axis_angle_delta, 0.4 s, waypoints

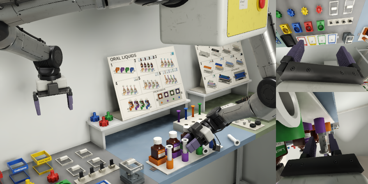R 211 -187 919, 39 76 -52, -89 46 0, 37. L 472 231 1159, 0 0 -100, -47 -88 0, 94. Base. Camera -389 795 1486, 63 -73 -28, -77 -64 -5

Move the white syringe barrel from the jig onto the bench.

right position: -0.4 -0.9 3.8; rotation: -0.87 0.47 -0.18 5.9; gripper: 1.7
left position: 0.0 0.0 0.0
